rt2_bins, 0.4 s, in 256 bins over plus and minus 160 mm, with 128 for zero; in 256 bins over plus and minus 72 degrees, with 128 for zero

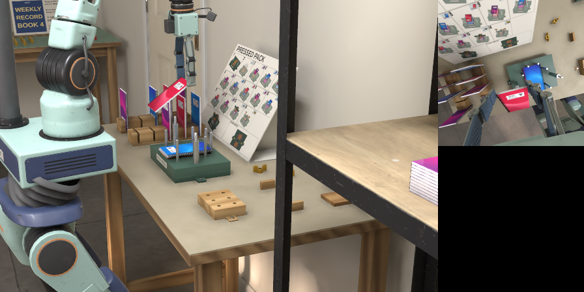R 436 210 236, 3 0 -100, -14 -99 -1, 78. Camera -421 -1491 662, 47 82 -32, 87 -49 0

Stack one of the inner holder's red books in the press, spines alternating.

0 137 89 101 132 156 128 122
